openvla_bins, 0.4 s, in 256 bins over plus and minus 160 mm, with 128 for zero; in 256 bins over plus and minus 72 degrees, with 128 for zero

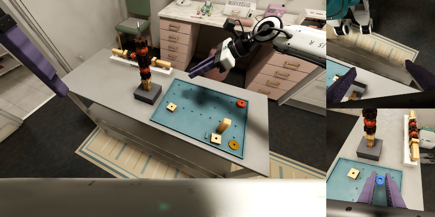R 130 -156 531, -63 23 74, 35 -77 53, 23. L -269 -32 233, 0 57 82, -99 8 -6, 128. Camera 1258, 0 -57 -82

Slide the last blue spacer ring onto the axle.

89 93 78 128 128 128 0 128 128 128 128 128 128 255
